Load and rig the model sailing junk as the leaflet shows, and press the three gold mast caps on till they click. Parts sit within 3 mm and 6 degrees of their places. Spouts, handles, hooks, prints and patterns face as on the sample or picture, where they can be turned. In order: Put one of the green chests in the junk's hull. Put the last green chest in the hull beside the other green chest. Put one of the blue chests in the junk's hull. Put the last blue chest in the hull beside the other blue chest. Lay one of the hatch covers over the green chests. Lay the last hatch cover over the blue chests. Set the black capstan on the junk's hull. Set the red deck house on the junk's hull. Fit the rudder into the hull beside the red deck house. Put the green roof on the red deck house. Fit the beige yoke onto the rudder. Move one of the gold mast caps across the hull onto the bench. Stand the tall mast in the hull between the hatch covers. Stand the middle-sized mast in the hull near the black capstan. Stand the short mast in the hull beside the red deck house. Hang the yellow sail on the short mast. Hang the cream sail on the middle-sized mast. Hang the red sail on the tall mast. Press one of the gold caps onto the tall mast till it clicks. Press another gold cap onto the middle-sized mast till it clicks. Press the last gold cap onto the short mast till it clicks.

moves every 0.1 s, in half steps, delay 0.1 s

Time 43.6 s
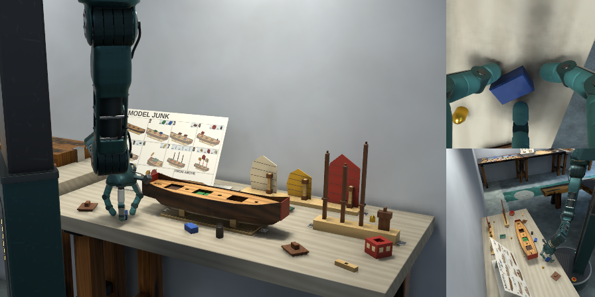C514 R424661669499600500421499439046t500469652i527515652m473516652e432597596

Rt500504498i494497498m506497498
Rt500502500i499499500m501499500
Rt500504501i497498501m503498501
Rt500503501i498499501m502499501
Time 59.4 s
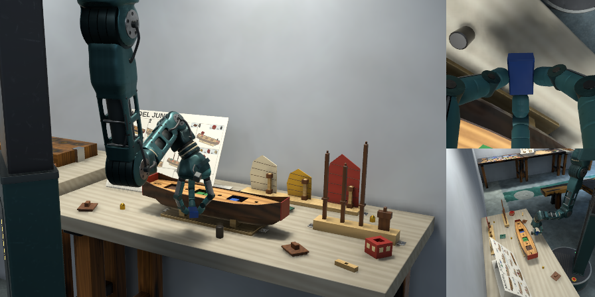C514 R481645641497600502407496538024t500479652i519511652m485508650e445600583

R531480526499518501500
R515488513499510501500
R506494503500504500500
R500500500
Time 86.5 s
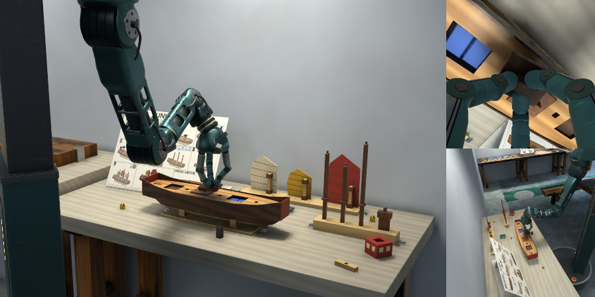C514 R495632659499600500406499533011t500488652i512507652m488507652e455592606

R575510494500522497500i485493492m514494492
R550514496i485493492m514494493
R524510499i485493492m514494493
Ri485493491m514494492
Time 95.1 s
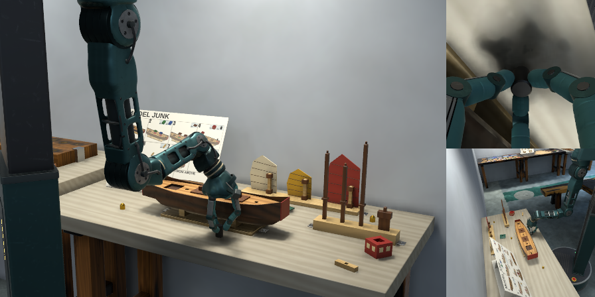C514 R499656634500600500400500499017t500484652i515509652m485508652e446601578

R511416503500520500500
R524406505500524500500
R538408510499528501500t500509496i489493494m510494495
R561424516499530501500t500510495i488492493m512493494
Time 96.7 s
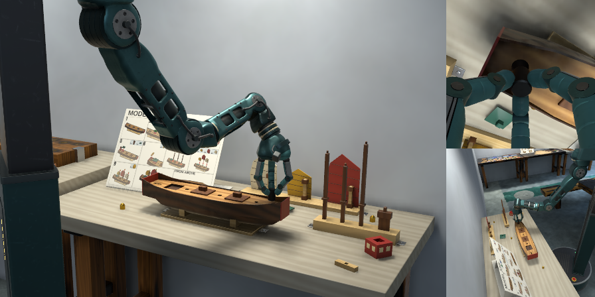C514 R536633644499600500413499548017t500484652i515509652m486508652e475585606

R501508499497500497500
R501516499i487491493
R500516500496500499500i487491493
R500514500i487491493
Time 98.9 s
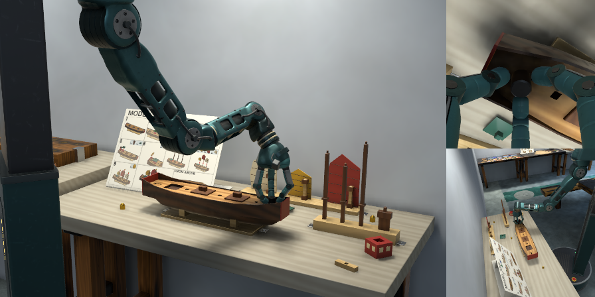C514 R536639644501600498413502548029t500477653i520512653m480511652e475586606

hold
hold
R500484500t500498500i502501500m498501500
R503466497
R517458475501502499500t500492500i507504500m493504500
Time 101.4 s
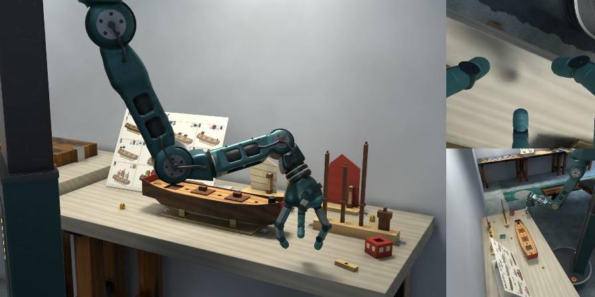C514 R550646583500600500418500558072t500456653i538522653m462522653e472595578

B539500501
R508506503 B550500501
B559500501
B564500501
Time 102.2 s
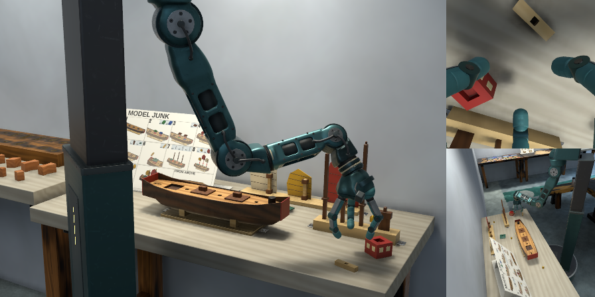C514 R588646601500600500418500557072t500456653i538522653m462522653e510595595

B542500500
B530500501
B517500500
hold
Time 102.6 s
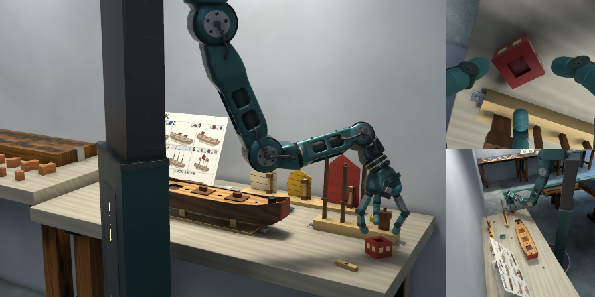C514 R605646609499600500418499557072t500456653i538522653m462522653e526595603

hold
hold
hold
hold
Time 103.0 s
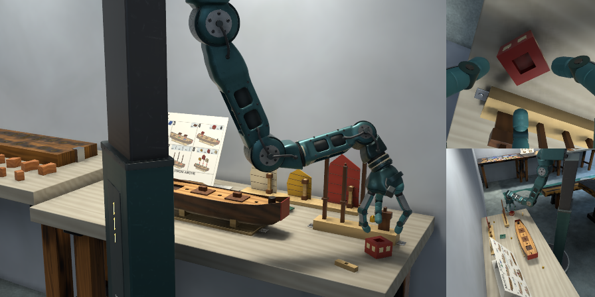C514 R606645609500600500418500557072t500456653i538522653m462522653e528595604

hold
hold
hold
R494498494
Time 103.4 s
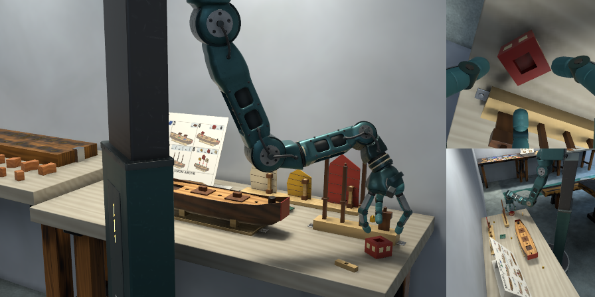C514 R606646609500600500418500557072t500456653i538522653m462522653e528595604

R492496491
R493498493
hold
hold
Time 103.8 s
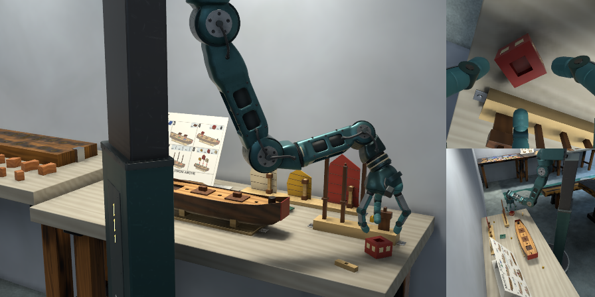C514 R605645608500600500418500557072t500456653i538522653m462522653e526596603

hold
R501514499
R500530497499502499500
R500542497
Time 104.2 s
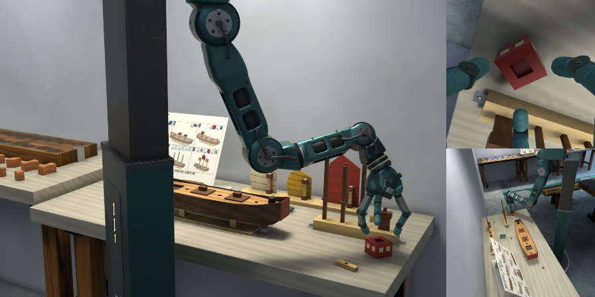C514 R605647608500600500418500558072t500456653i538522653m462522653e526596603

R499546499
R500538500
R500528500
hold
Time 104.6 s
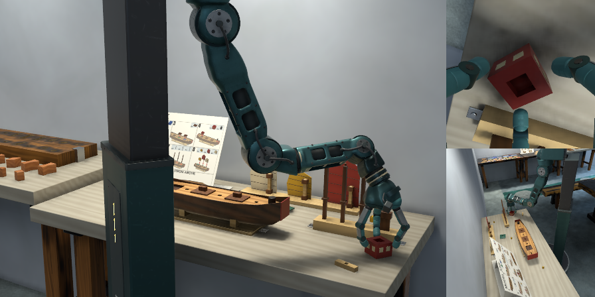C514 R605656608500600500419500558072t500456653i538522653m462522653e526596603

R500504500
hold
Rt500506500i495497500m505497500
Rt500512500i490494500m510494500
Rt500509500i493496500m507496500
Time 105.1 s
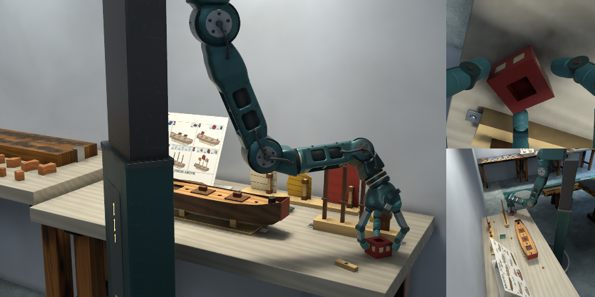C514 R605657608501600500419501558067t500459653i536521653m464521653e526596603

Rt500504499i494497499m506497499
Rt500507498i491495497m510494497
Rt500511496i487492495m515491494
hold
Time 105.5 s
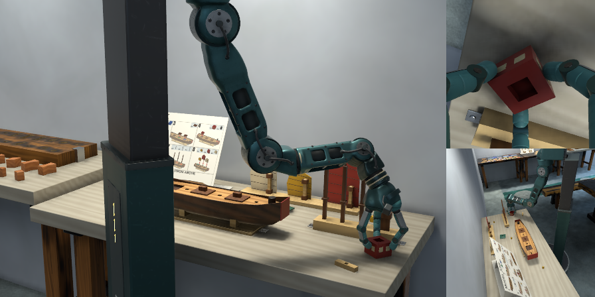C514 R605657608501600500419501558054t500464653i529517652m469518652e526596603

Ri490494496m514492495
hold
Ri490494497
hold
R500488500500498500500
R500468500500494500500
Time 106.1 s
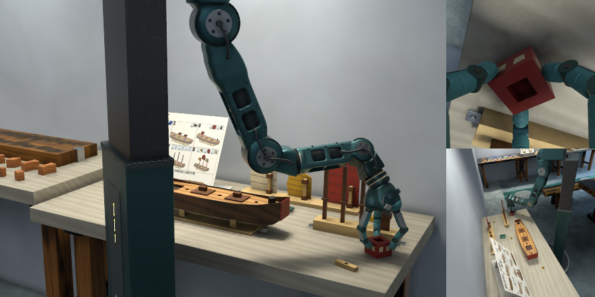C514 R605657608500600500419501558053t500465652i528516652m469518652e526596603

R497440500499486501500
R493414504500478500500
R483398508500470500500
R469396516500466500500
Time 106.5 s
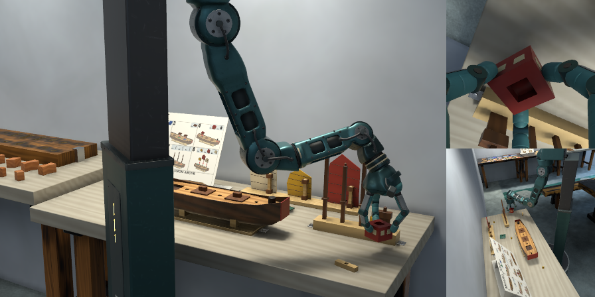C514 R604643608501600500412501548053t500465652i528516652m469518652e525596603

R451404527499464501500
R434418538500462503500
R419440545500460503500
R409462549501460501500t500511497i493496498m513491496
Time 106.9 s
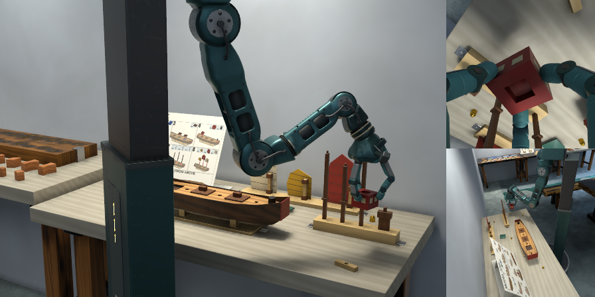C514 R593624614501600499403501524051t500465652i526515651m469518652e520598603

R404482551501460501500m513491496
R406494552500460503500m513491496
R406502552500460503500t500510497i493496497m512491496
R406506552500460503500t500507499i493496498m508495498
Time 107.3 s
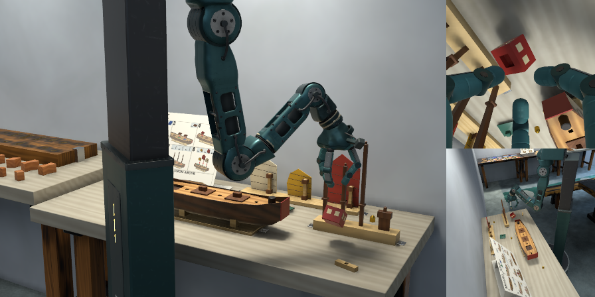C514 R573620625501600499400501495032t500474650i521512650m480512649e508601602

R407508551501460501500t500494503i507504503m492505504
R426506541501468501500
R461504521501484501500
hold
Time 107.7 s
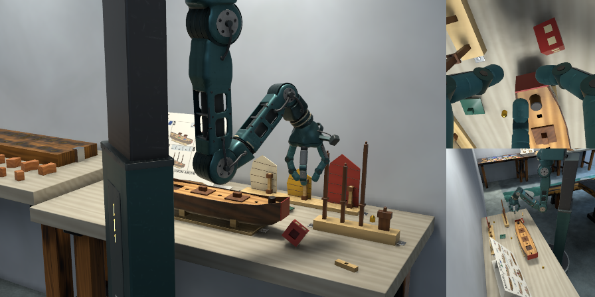C514 R557621634501600499405501470041t500470652i525514652m475514652e497602597

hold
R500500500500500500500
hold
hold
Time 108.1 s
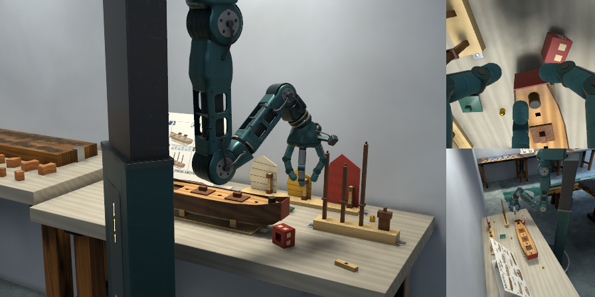C514 R556621634501600499405501470045t500469652i527515652m473515652e496602596

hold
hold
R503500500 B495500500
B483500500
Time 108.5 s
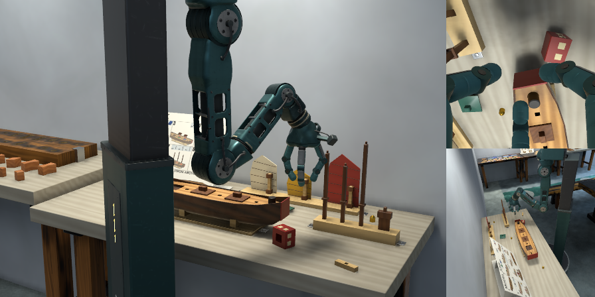C514 R556621634501600499405501470046t500469652i527515652m473515652e496602596

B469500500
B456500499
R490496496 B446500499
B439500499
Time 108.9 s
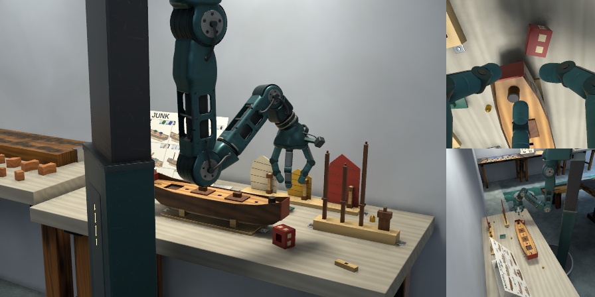C514 R544621628501600499405500470046t500469652i527515652m473515652e486602591

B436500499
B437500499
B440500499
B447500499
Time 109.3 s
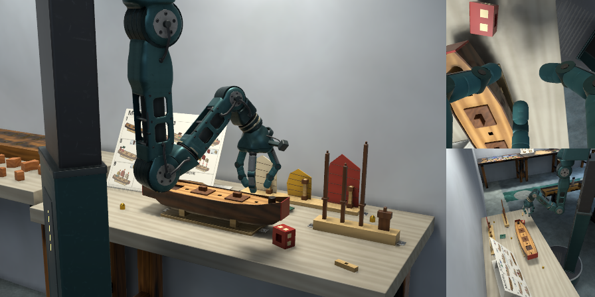C514 R520621616501600499405501470046t500469652i527515652m473515652e463602580

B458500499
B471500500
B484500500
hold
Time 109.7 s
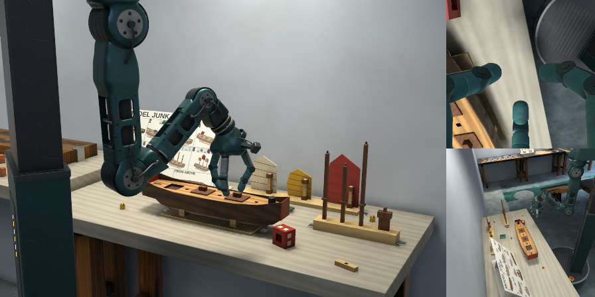C514 R505621609501600500405501470046t500469652i527515652m473515652e446602572

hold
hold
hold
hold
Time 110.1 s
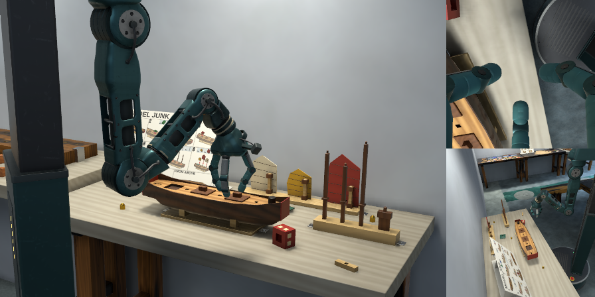C514 R506621609501600499405501470046t500469652i527515652m473515652e445602572

R499498499506506500500t500496500i504502500m497502500
R501500499510514502500t500491500i508505500m492505500
R503502500517520503500t500486500i512507500m488507500
R501502499521526505500
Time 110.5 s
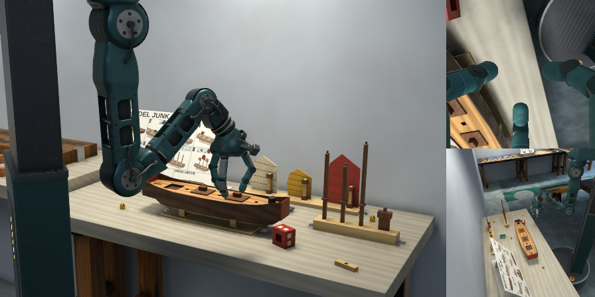C514 R505621609500600504403501476057t500463652i532518652m469518653e444602571

R501502496523528506500
R501502496523530509500
R504502499524530510500
R506504500524530510500
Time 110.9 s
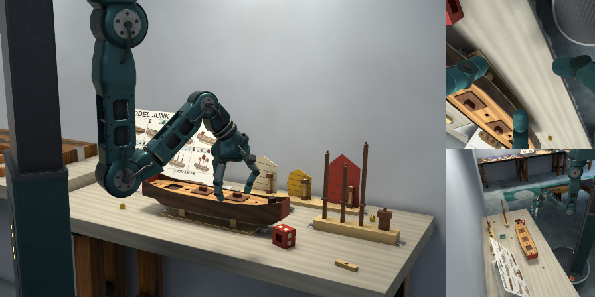C514 R506621609498598521400498497074t500454652i539522652m461522652e442602570

R506504500522530512500
R504504499522530512500
R504506499522528512500
R507506499521528513500
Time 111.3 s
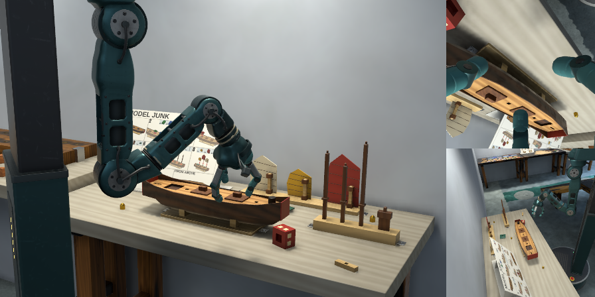C514 R507622610496592538402489517074t500454652i539523652m461523652e440601570

R508506500521528516500
R508506500521528516500
R508508500521528516500
R510508499520528517500
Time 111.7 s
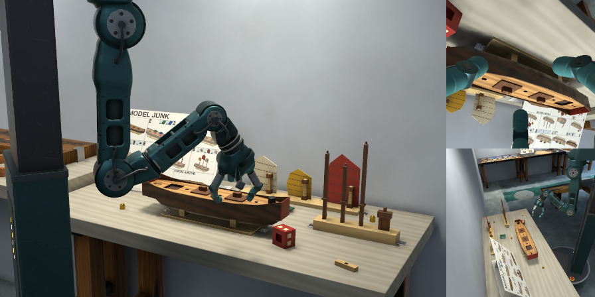C514 R508623610496585553409475534074t500454652i539523652m461523652e439601570

R511508500521528519500
R510506502520528520500
R510508502520526520500
R513508502520526520500
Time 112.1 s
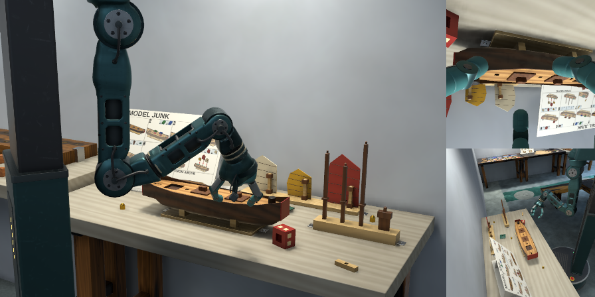C514 R510625611497576565422457546074t500454652i539523652m461523652e439601571

R513510502518526521500
R513510502517526523500
R513510502517526523500
R514508503517524523500
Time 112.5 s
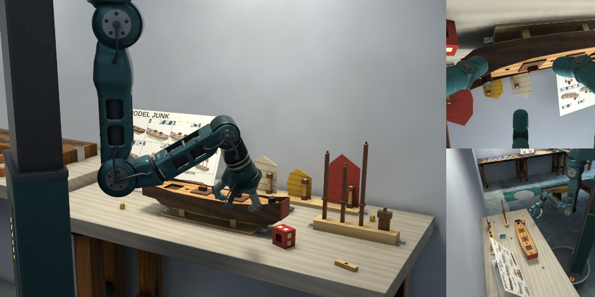C514 R513626611499566575440439552074t500454652i539523652m461523652e442602572

R514510503518524524500
R515510504518524524500
R515510504515526524500
R517510503514526526500
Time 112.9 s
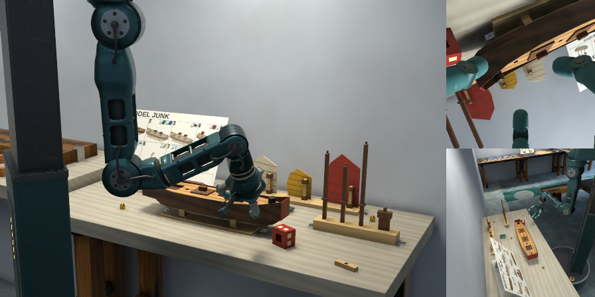C514 R516628612502555583461424552074t500454652i539523652m461523652e444602572

R517512503514524526500
R517512503515524527500
R518510504515524527500
R517510506514524526500
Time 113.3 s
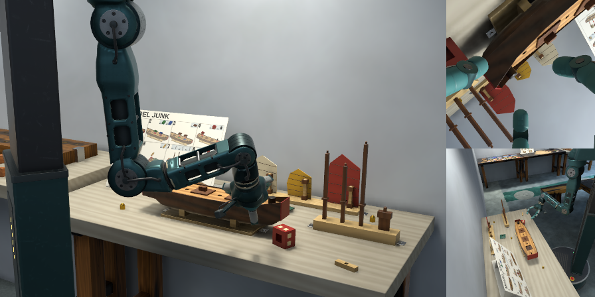C514 R520630613508547588486413548074t500454652i539523652m461523652e448602572

R517510506514526526500
R518510504514526526500
R518510504512526524500
R518510507511526526500
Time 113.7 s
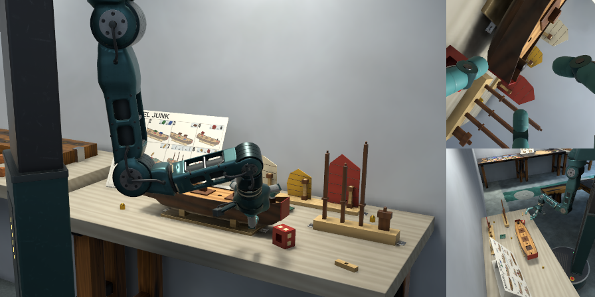C514 R524632614516540590511409539074t500454652i539523652m461523652e451601572

R518510507512526527500
R518512504514526526500
R518510504512526524500
R517510506512528524500
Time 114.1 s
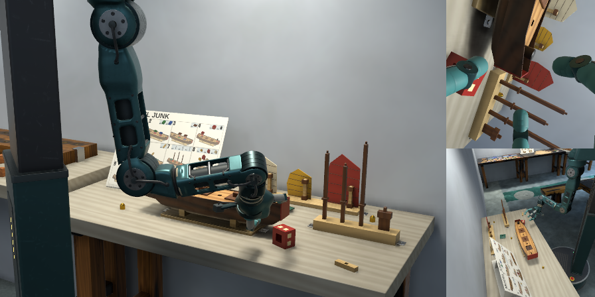C514 R528634616526536589534410526074t500454652i539523652m461523652e453601572

R517510509514528523500
R515512507515528521500
R517510506515528521500
R515510504515530521500
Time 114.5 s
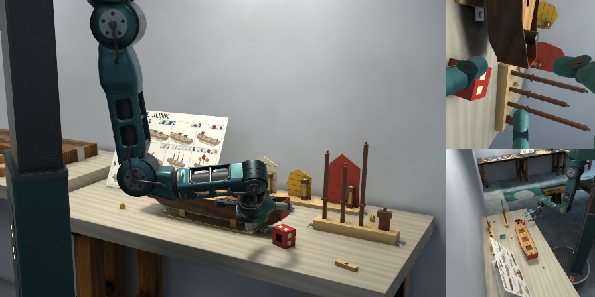C514 R532636617538533586552415509074t500454652i539523652m461523652e453601572

R514510506517530520500
R513510507518530516500
R511510506520528514500
R511510506521528516500
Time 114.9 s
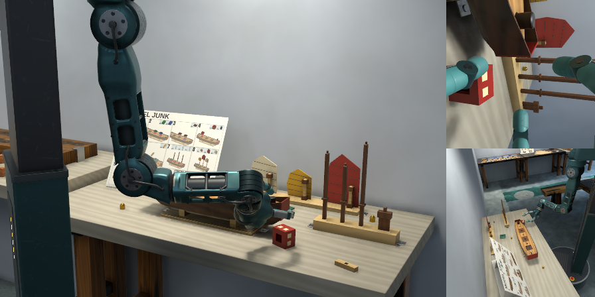C514 R536638618552528580563423486074t500454652i539523652m461523652e451601572

R510510504522528514500
R510510504522528512500
R508510503524528510500
R507510504527526510500
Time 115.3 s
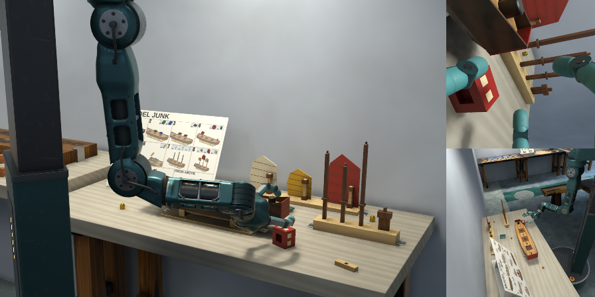C514 R538640619565522572565434462074t500454652i539523652m461523652e448602572

R504510504528524509500
R504512504527522505500
R503514503520518503500
R503514500514512503500
